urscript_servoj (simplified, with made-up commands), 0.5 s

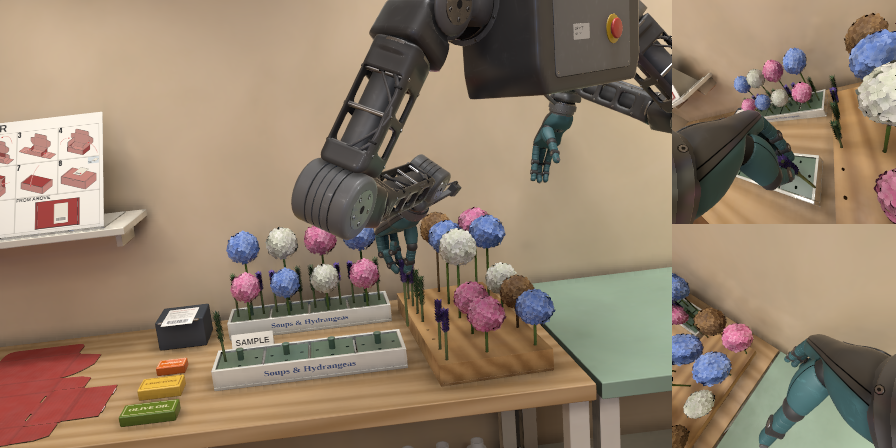R joints -37 20 39 136 49 -96 31, 250 -395 340, -25 49 -84, 77 -43 -48, 96, tips 15 -12 123, 21 106 124, 4 106 125, -13 107 122. L joints 9 40 -70 125 -14 -77 75, 307 84 213, -1 0 -100, -100 4 1, 7, tips 15 -32 124, 24 -55 126, 6 -55 125, -10 -41 62. Torso joints 763. Base. Camera -634 1067 617, 74 -64 -21, -67 -74 -11
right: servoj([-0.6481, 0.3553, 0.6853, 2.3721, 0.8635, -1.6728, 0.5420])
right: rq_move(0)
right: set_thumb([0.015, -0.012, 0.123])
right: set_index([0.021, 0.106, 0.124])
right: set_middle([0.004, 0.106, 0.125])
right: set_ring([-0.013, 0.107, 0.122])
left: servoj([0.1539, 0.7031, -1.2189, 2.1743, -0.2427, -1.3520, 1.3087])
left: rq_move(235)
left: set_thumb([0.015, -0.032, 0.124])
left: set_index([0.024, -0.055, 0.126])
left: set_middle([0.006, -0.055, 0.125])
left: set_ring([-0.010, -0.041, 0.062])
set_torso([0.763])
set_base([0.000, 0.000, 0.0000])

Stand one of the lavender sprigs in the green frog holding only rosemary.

right: servoj([-0.6486, 0.3546, 0.6832, 2.3703, 0.8614, -1.6702, 0.5408])
left: servoj([0.2636, 0.8888, -1.0786, 2.1005, 0.0150, -1.1557, 1.2684])
left: rq_move(255)
left: set_thumb([0.016, -0.036, 0.123])
left: set_index([0.023, -0.052, 0.125])
set_torso([0.764])
set_base([0.000, 0.000, -0.0001])
